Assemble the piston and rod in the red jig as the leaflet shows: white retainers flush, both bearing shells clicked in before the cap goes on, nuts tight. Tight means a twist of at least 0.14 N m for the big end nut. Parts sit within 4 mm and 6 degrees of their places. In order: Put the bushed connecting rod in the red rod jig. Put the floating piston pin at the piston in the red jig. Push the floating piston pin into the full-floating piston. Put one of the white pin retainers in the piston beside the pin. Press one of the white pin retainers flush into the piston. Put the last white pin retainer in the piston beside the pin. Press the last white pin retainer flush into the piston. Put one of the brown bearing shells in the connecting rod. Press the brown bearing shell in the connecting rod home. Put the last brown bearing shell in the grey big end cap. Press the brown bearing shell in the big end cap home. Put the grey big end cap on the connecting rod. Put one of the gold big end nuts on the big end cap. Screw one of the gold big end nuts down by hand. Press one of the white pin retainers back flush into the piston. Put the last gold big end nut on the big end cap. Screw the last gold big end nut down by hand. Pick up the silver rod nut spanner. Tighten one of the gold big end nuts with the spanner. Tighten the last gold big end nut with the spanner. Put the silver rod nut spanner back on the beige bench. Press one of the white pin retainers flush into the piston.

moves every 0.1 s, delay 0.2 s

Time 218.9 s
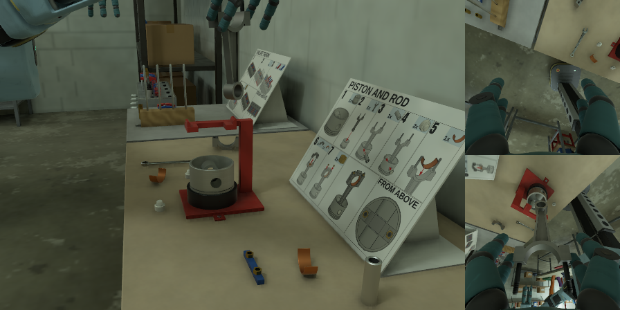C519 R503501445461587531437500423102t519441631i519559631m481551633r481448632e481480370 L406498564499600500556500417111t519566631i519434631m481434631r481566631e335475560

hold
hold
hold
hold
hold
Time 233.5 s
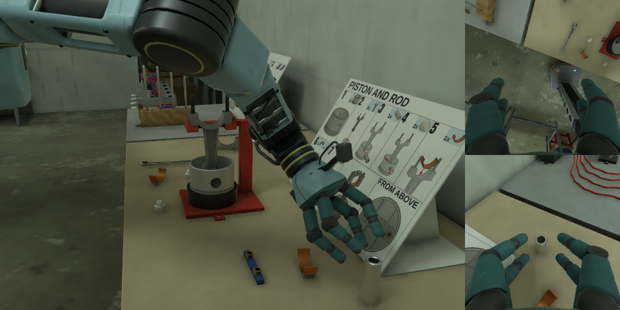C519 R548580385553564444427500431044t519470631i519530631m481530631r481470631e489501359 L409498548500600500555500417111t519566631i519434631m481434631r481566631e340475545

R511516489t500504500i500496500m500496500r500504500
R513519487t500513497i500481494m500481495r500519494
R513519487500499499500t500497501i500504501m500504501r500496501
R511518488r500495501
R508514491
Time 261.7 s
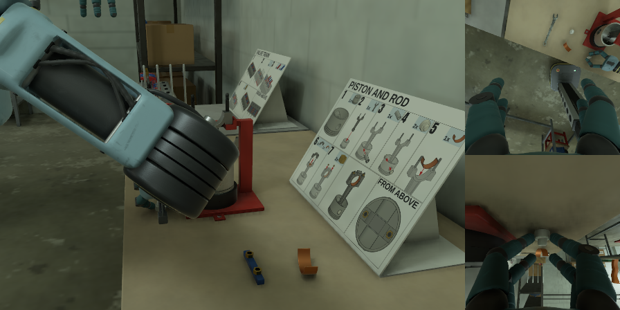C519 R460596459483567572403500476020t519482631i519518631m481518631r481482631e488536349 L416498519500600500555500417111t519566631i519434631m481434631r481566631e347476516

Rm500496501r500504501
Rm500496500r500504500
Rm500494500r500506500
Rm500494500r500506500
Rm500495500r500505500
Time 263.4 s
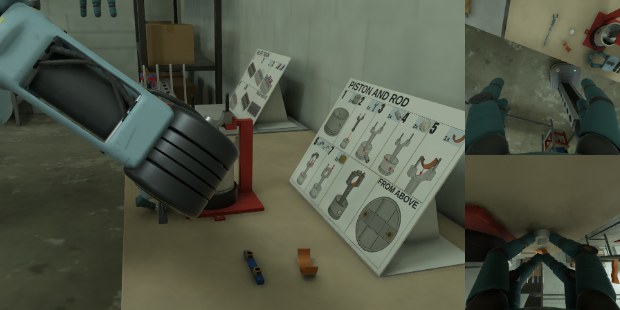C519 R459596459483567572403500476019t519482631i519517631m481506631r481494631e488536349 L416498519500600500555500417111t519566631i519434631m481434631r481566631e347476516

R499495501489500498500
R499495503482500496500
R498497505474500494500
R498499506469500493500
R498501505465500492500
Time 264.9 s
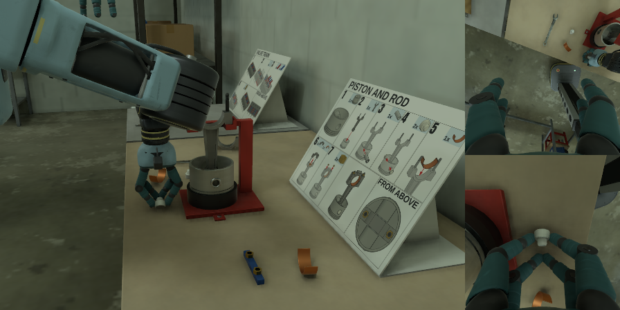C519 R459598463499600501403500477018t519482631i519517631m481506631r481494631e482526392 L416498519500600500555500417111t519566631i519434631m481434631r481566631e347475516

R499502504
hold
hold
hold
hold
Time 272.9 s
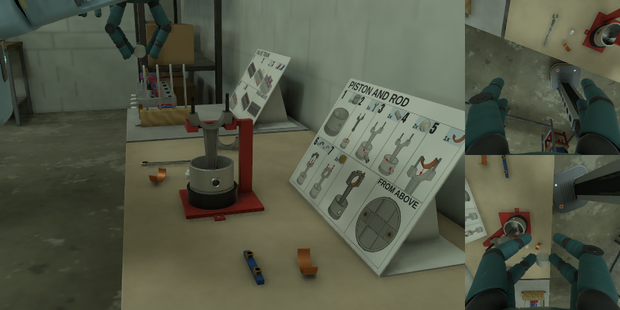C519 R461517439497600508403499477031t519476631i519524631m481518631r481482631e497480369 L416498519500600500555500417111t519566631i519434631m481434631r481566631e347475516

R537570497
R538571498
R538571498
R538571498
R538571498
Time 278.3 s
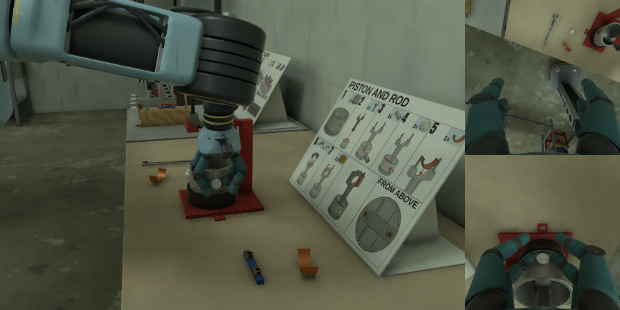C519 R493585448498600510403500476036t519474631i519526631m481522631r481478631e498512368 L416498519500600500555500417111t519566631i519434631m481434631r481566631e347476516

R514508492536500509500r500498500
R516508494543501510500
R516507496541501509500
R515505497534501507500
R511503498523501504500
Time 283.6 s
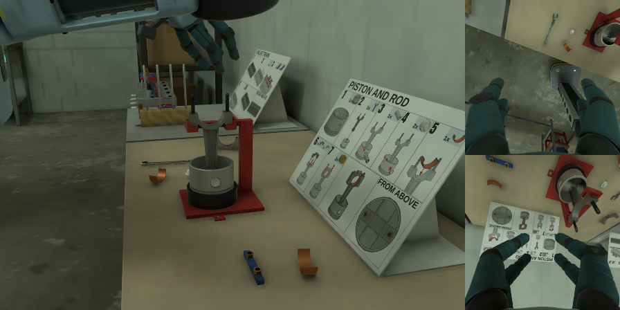C519 R494518437549582529448500586038t519473631i519527631m481527631r481473631e500488354 L416498519500600500555500417111t519566631i519434631m481434631r481566631e347475516

B519511539
B525515553
B530518564
B533521571
B534522573
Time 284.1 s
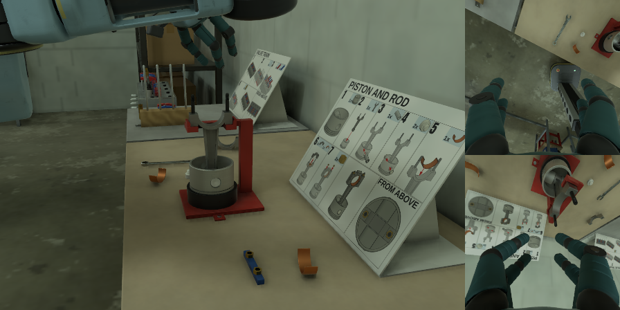C519 R492518463544582537436500577038t519473631i519527631m481527631r481473631e510488382 L403498532500600500567500426111t519566631i519434631m481434631r481566631e335475520

B533521571
B530518565
B525515555
B519512542
B512507526
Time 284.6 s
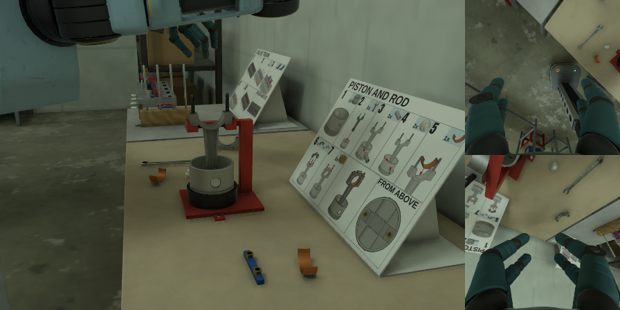C519 R480518502535582545421501561038t519473631i519527631m481527631r481473631e516488422 L378498550500600500582500442111t519566631i519434631m481434631r481566631e316476521

hold
hold
hold
hold
hold
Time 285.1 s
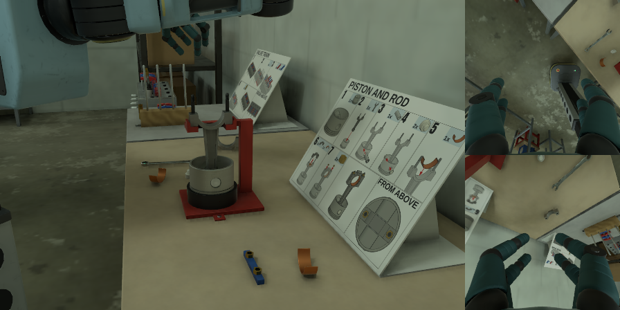C519 R475518512532582548417500556038t519473631i519527631m481527631r481473631e516488439 L370498552500600500585500448111t519566631i519434631m481434631r481566631e308475521

hold
hold
hold
R499512496500508500500
R498528495499517501500
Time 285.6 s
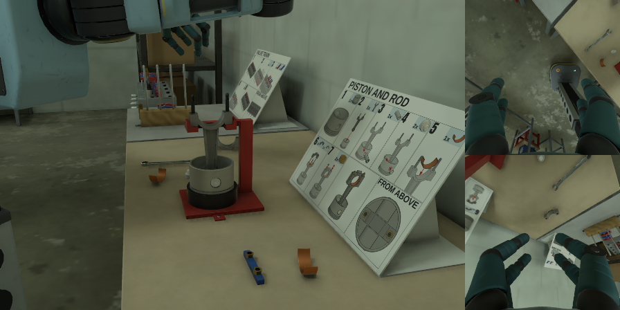C519 R475518512532582547417500556038t519473631i519527631m481527631r481473631e516488439 L370498553500600500585500448111t519566631i519434631m481434631r481566631e309475521

R496551494498529502500e489509525
R495568492497539503500e483504532
R494579490497546504500e479502536
R495584488498550504500e475511538
R496585488499551504500
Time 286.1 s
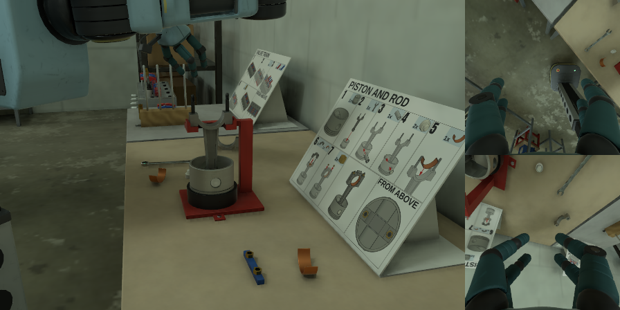C519 R474534510543584534438500578038t519473631i519527631m481527631r481473631e513490445 L370498553500600500585500448111t519566631i519434631m481434631r481566631e309475521

R496586488500551504500
R496585488500550504500
R496583489501546504500
R497574490501536504500e483545508
R498563492501525503500e486535504
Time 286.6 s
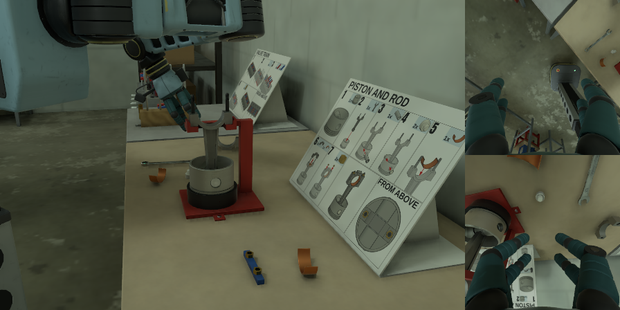C519 R473567506550587499500501600038t519473631i519527631m481527631r481473631e504500458 L370498553500600500585500448111t519566631i519434631m481434631r481566631e309476521

R499547494
R499533497
R500519498
hold
hold
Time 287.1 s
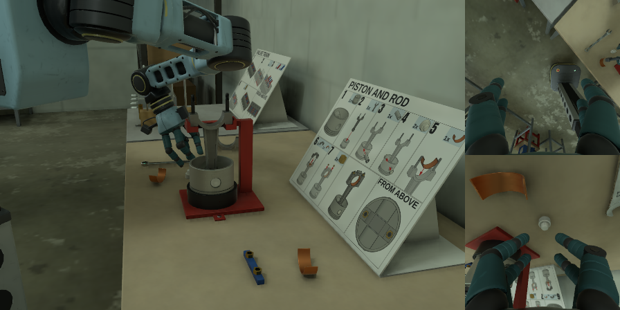C519 R472589504545588486528501596038t519473631i519527631m481527631r481473631e498515460 L370498553500600500585500448111t519566631i519434631m481434631r481566631e309475521

hold
R500500499
hold
R500500499t500503500i500497500m500497500r500503500
R500503499499500496500t500509498i500486497m500486497r500514497
R501506500498500491500t500503500i500497500m500497500r500503500
R502511501496501485500t500513496i500480493m500480494r500520493
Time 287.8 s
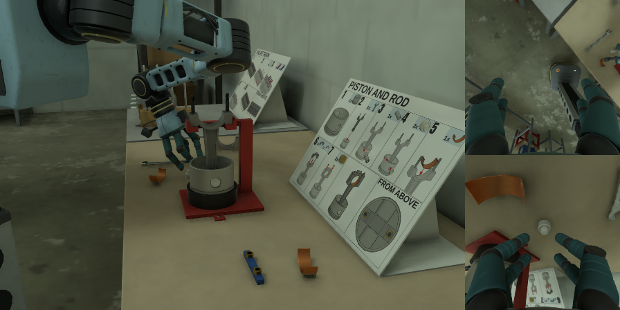C519 R472590504545588486528500596035t519474631i519526631m481526631r481474631e498515460 L370498553500600500585500448111t519566631i519434631m481434631r481566631e309475521

R502514501495501481500t500498501i500504501m500504501r500496501
R502514501495500480500t500497501
R501512500495500482500
R501509500496499485500
R500507499497500489500
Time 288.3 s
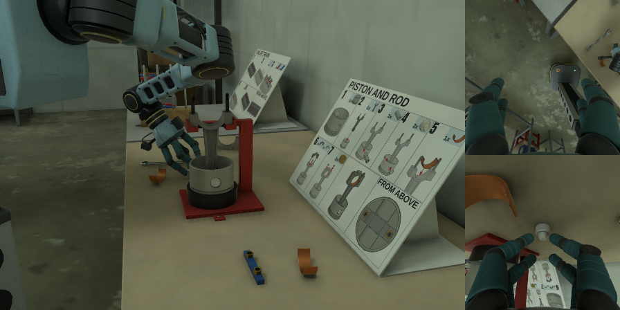C519 R473594504562576481529500596025t519478631i519520630m481520630r481480630e490519465 L370498553500600500585500448111t519566631i519434631m481434631r481566631e309475521

R500504499499499493500
hold
hold
hold
R500500498500500500500t500505500i500495500m500496500r500504500
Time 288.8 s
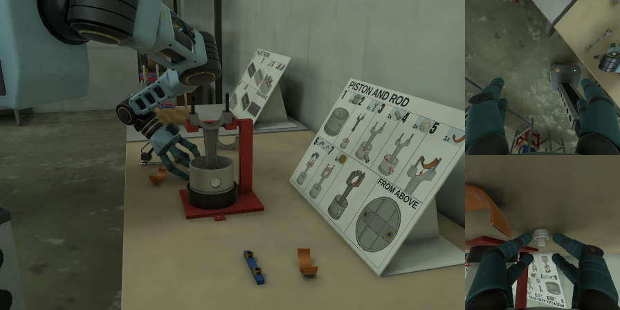C519 R473596504571567479528500596030t519477631i519523631m481523631r481477631e482522468 L370498553500600500585500448111t519566631i519434631m481434631r481566631e309475521

hold
Rt500505500r500504500
Rt500505500i500495500m500496500r500504500
Rt500505500i500495500m500496500r500504500
Rt500500499i500501500m500496500r500504500
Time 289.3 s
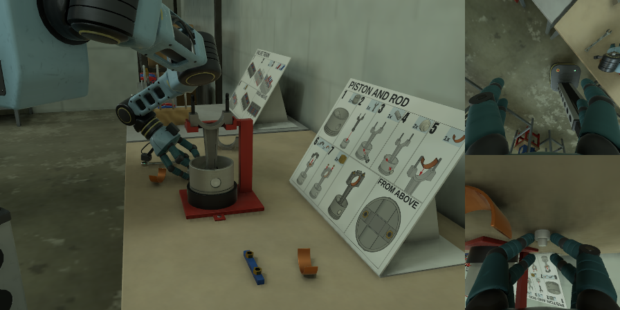C519 R473596504571567479528500596021t519481631i519519631m481520631r481481631e482522468 L370498553500600500585500448111t519566631i519434631m481434631r481566631e309475521

Rt500499499i500500499m500496500r500504500
Ri500500499m500496500r500504500
Rm500496500r500504500
Rt500499500m500496500r500504500
R500499499m500496500r500504500
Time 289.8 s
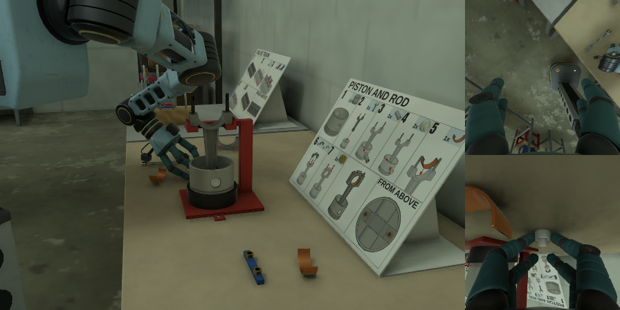C519 R473596504571567479528500596022t519481631i519519631m481514631r481486631e482522468 L370498553500600500585500448111t519566631i519434631m481434631r481566631e309475521

Rm500496500r500504500
Rm500496500r500499500
Rt500502500i500496499m500498499r500503499
Rt500505499i500493498m500496498r500505498
Rt500504500i500496500m500496500r500504500
Rt500499500i500501500m500498501r500503501
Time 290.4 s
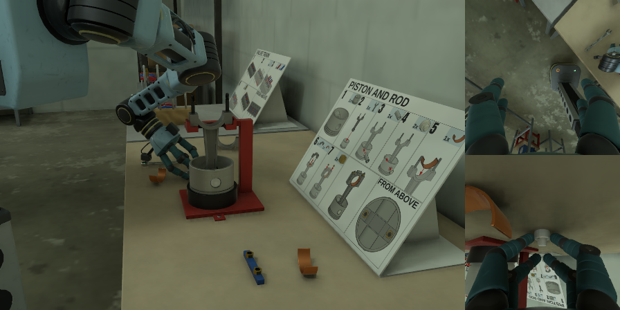C519 R473596504571567479528500596021t519481631i519518631m481508630r481490631e482522468 L370498553500600500585500448111t519566631i519434631m481434631r481566631e309475521

Rm500498501r500502501
Rt500502499i500497499m500500499r500501499
Rt500506499i500492498m500495497r500505497
hold
hold
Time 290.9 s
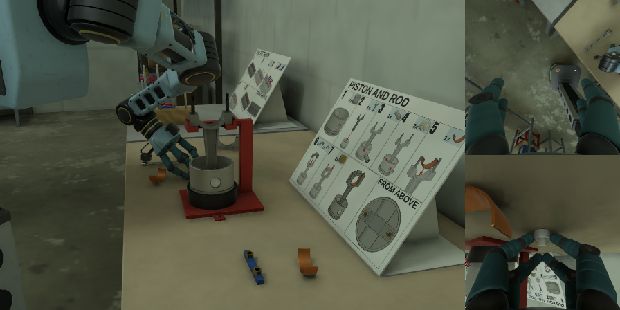C519 R473596504571567479528500596021t519482631i519518631m481507631r481493631e482522468 L370498553500600500585500448111t519566631i519434631m481434631r481566631e309475521

hold
R501498499501500501500
R501497498501500504500
R503496498503500511500
R505496497505500518500
R506497497508500526500e543486477
R507499497510501531500e548486469
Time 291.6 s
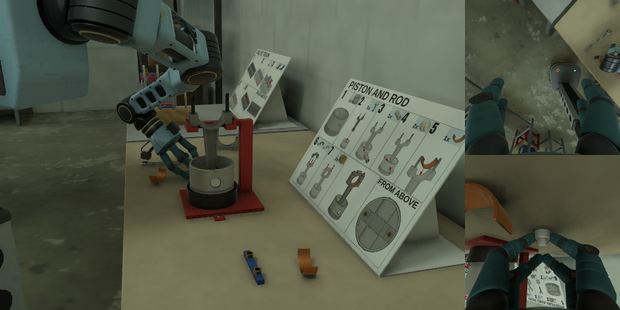C519 R473596504567572480528500596019t519483631i519518631m481506630r481494630e487520466 L370498553500600500585500448111t519566631i519434631m481434631r481566631e309475521

R507501497510501534500
R507502497511500535500
R506502497511500536500
R506503497511500535500
R507503497509500529500
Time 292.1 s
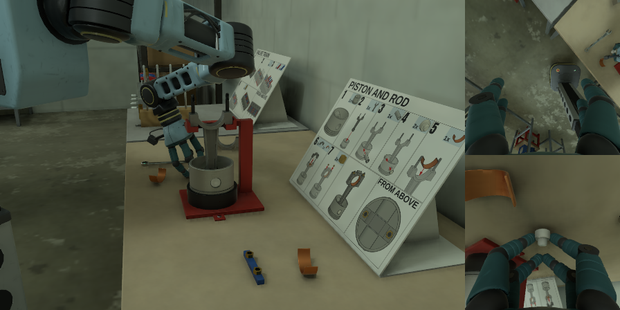C519 R475597504533594490529500596019t519483631i519518631m481506630r481494630e505517452 L370498553500600500585500448111t519566631i519434631m481434631r481566631e309475521

R508504497507501521500
R508503497505500513500
R508503497
R507503497
R507503497
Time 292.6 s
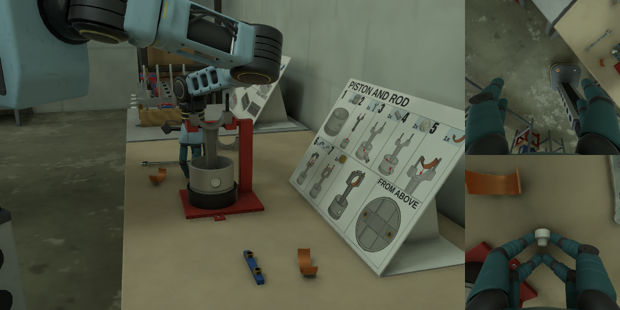C519 R477598503501600500529500596019t519483631i519518631m481506630r481494630e512518440 L370498553500600500585500448111t519566631i519434631m481434631r481566631e309475521

R506502497
R505502497
R504502497
hold
hold
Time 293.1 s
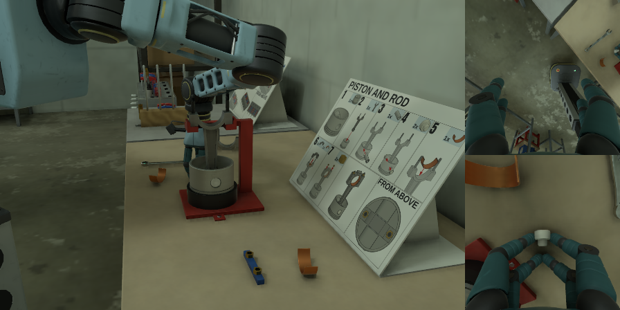C519 R479599503499600501528500596018t519483631i519518631m481506630r481494630e513518438 L370498553500600500585500448111t519566631i519434631m481434631r481566631e309475521

hold
Rt500503499i500495499m500497499r500503499
Rt500501500i500498500m500499500r500501500
Rt500499500i500501500m500501500r500499500
Rt500496500i500503500m500503500r500497500
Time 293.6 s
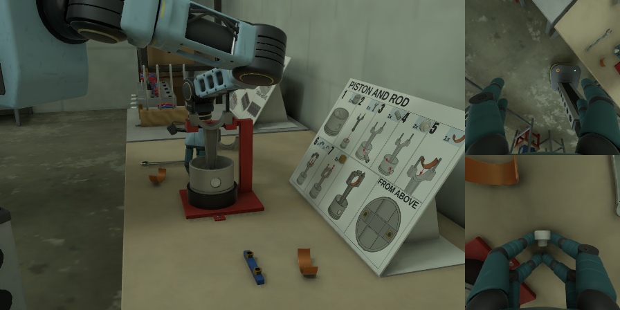C519 R479599503499600501528499596018t519483631i519517631m481506630r481494630e513518438 L370498553500600500585500448111t519566631i519434631m481434631r481566631e309475521

Rt500494500i500505500m500505500r500495500
Rt500488499i500512499m500517500r500483500
Rt500493500i500508500m500516501
Rt500497500i500503500m500514500r500486500
Rm500507500r500493500
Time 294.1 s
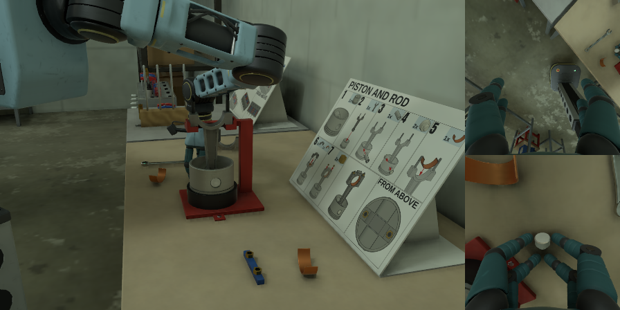C519 R479599503500600501528499596034t519474631i519525631m481516631r481484631e513518438 L370498553500600500585500448111t519566631i519434631m481434631r481566631e309475521

hold
Rt500501500
hold
R500500497
R500494497
R498486498
R486480503
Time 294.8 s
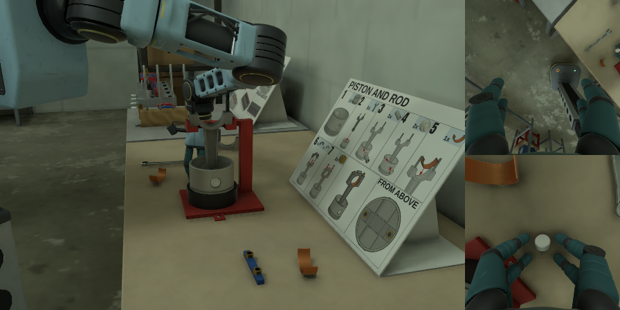C519 R479599503500600501528499596036t519474631i519526631m481526631r481475631e513518438 L370498553500600500585500448111t519566631i519434631m481434631r481566631e309475521

R474478507e494493518
R473484507
R482490505
hold
hold
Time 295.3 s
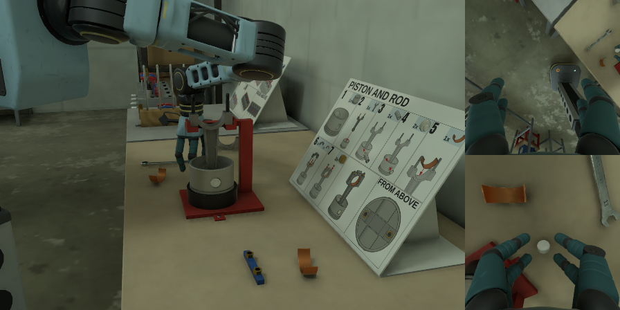C519 R473593504500600501529500596036t519474631i519526631m481526631r481474631e513516441 L370498553500600500585500448111t519566631i519434631m481434631r481566631e309475521

hold
hold
R499505499i500499500m500499500r500501500
R498510500499500499500t500504499i500493499m500494499r500506499
R498514500t500501500i500499500m500500501r500500501
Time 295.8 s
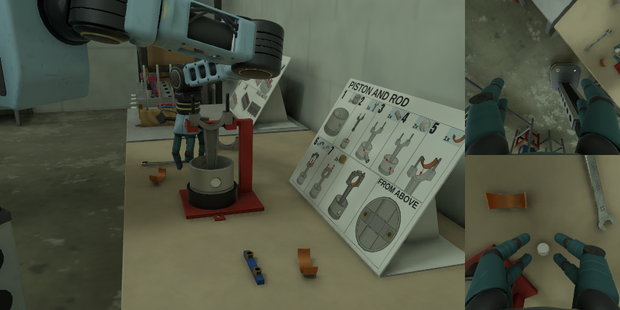C519 R472592505500600500528500596036t519474631i519526631m481526631r481474631e512515442 L370498553500600500585500448111t519566631i519434631m481434631r481566631e309475521

R498516500t500504499i500495499m500495499r500505499
R499514500500499500500t500500501i500501500m500501500r500499500
R500511499
hold
hold
